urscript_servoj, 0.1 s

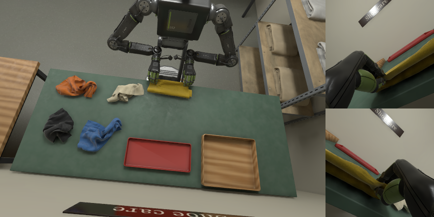R joints 24 43 -92 130 -63 -89 93, 362 -114 42, 75 0 -67, 67 1 75, 0, tips 14 36 122, 21 46 124, 3 44 124, -12 47 122, -27 49 109. L joints 24 39 -94 129 -64 -93 91, 353 97 45, 75 0 -66, -66 -2 -75, 0, tips 14 -38 124, 22 -48 125, 4 -46 125, -12 -47 122, -27 -49 110. Torso joints 458. Base. Camera 899 -91 1005, -34 4 -94, -9 99 8
servoj([0.4121, 0.7483, -1.5975, 2.2619, -1.0948, -1.5606, 1.6248]) # right
rq_move(255) # right
set_thumb([0.014, 0.036, 0.122]) # right
set_index([0.021, 0.046, 0.124]) # right
set_middle([0.003, 0.044, 0.124]) # right
set_ring([-0.012, 0.047, 0.122]) # right
set_little([-0.027, 0.049, 0.109]) # right
servoj([0.4176, 0.6755, -1.6340, 2.2554, -1.1157, -1.6315, 1.5961]) # left
rq_move(255) # left
set_thumb([0.014, -0.038, 0.124]) # left
set_index([0.022, -0.048, 0.125]) # left
set_middle([0.004, -0.046, 0.125]) # left
set_ring([-0.012, -0.047, 0.122]) # left
set_little([-0.027, -0.049, 0.110]) # left
set_torso([0.458])
set_base([0.000, 0.000, 0.0000])

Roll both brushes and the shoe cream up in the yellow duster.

servoj([0.3857, 0.7407, -1.6208, 2.2149, -1.1859, -1.5671, 1.6712]) # right
set_thumb([0.020, 0.066, 0.107]) # right
set_index([0.018, 0.026, 0.113]) # right
set_middle([0.005, 0.037, 0.119]) # right
set_ring([-0.012, 0.048, 0.122]) # right
servoj([0.3927, 0.6671, -1.6599, 2.2076, -1.2037, -1.6376, 1.6345]) # left
set_thumb([0.020, -0.077, 0.102]) # left
set_index([0.018, -0.027, 0.114]) # left
set_middle([0.005, -0.036, 0.120]) # left
set_little([-0.028, -0.049, 0.110]) # left
set_base([0.000, 0.000, 0.0002])
